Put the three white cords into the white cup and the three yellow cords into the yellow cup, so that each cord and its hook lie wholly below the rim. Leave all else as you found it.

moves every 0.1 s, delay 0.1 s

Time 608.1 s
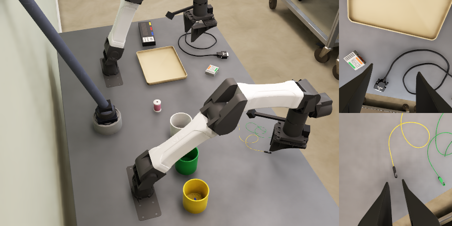C545 R587740443504600506531493595023 L522719572499600498472501596075

R495522507502502499500
R500518508502501498500
R501518508502501498477
R501519508
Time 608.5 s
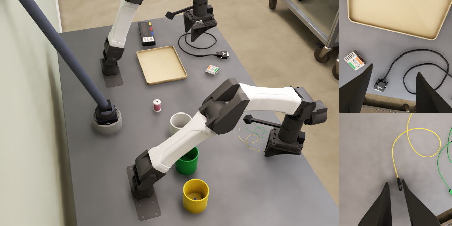C545 R585746443502600506532494595012 L522719572499600498472501596075

hold
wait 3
R499495505500501500500
R498472505500502499500
R494453510501503496500
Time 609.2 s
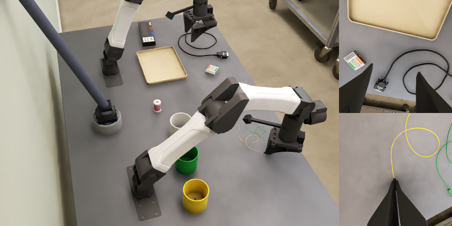C545 R584746443503600506532494595004 L522719572499600498472501596075

R490436515502505492500
R483423522503505488500
R478414527505506485500
R474414529506506485500
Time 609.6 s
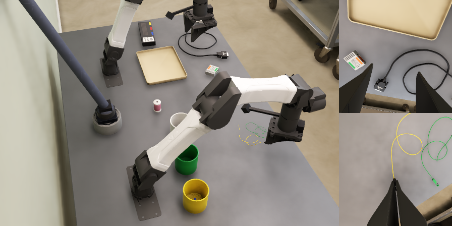C545 R582729448512599509534488593004 L522719572499600498472501596075

R472419529507506486500
R472424528507507488500
R471426528508507489500
R471423527509506488500
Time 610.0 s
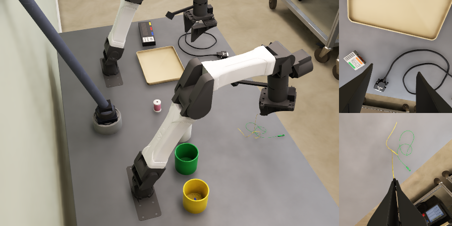C545 R575707457526595516534476591004 L522719572499600498472501596075

R471418524510506486500
R468415515511505485500
R464415504511505485500
R461421488510505486500
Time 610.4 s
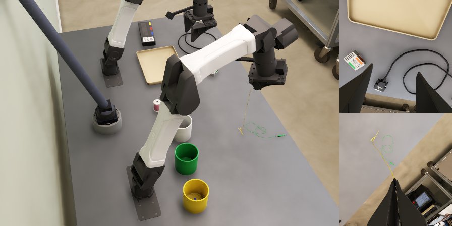C545 R568684464540588525531461587004 L522719572499600498472501596075

R458429474508505486500
R457438461505504485500
R456447451502504485500
R457459441499504485500
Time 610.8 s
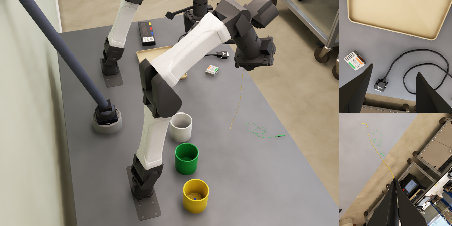C545 R556663457555578532526448581004 L522719572499600498472501596075

R459469433495505484500
R460478428491506484500
R461484427487506484500
R465486426484507483500
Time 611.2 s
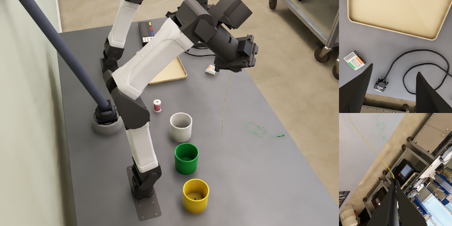C545 R544653437569568525523446581004 L522719572499600498472501596075

R468489426481509483500
R470491429478510485500
R472492433476511488500
R475489439475511489500
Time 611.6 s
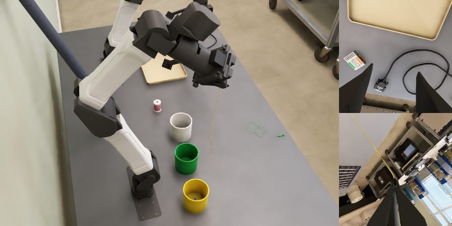C545 R534649416582557506525455585004 L522719572499600498472501596075

R477488445475512492500
R478489452477511495500
R478489458479511497500
R480489464482510498500
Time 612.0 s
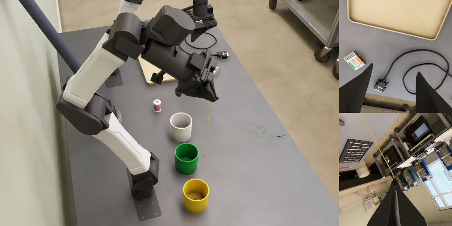C545 R528645402585550485534469589004 L522719572499600498472501596075

R482491471485508500500
R485494477488507501500
R488496483491506501500
hold
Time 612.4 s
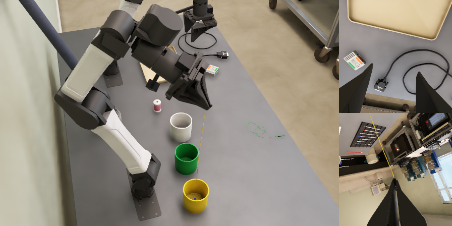C545 R525643394584546471542479588004 L522719572499600498472501596075

R493498495496502501500
hold
hold
hold
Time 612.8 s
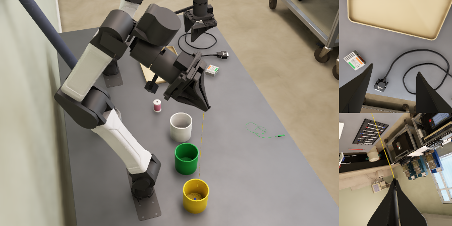C545 R524642393584545470542481589004 L522719572499600498472501596075

hold
hold
hold
hold
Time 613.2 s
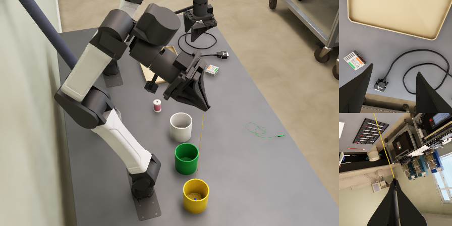C545 R524642393584545470542481589004 L522719572499600498472501596075

hold
hold
hold
hold
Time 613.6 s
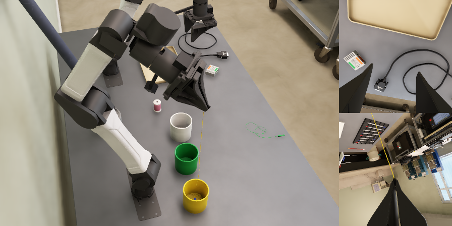C545 R524642393584545470542481589004 L522719572499600498472501596075

hold
hold
hold
hold
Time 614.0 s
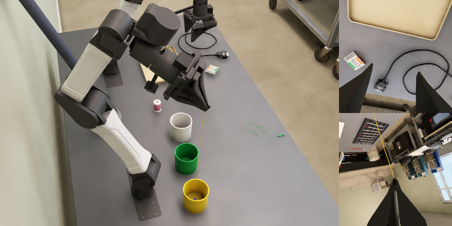C545 R524642393584545470542481589004 L522719572499600498472501596075

hold
hold
hold
hold
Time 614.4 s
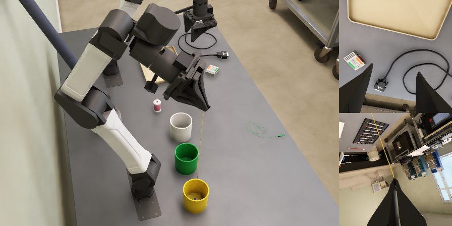C545 R524642393584545470542481589004 L522719572499600498472501596075

hold
hold
hold
hold
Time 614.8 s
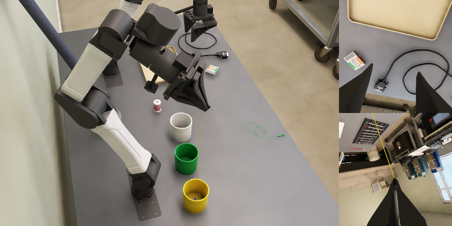C545 R524642393584545470542481589004 L522719572499600498472501596075

R498511498500501503500
R500523497501501505500
R503541495504502510500
R506554493506503513500
R508562494508503514500
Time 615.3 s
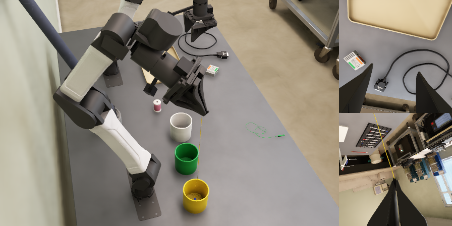C545 R523650392580552469546482587004 L522719572499600498472501596075

R508568497509502515500
R506571500509502515500
R506571501510502515500
R508573500510503516500
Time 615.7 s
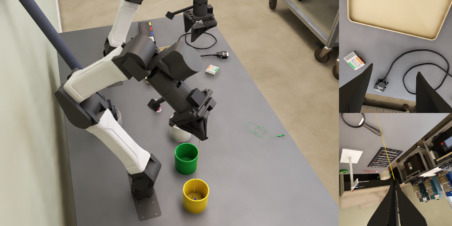C545 R524672391567569472551485585004 L522719572499600498472501596075

R510576499510503517500
R511577499510504517500
R511578499510504517500
R511577499510504516500
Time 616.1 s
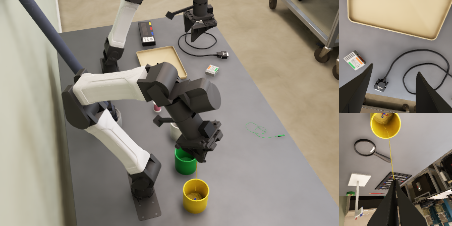C545 R524693391552583477556488582004 L522719572499600498472501596075

R511576499509504515500
R510573500509504514500
R508569502508503512500
R505561504
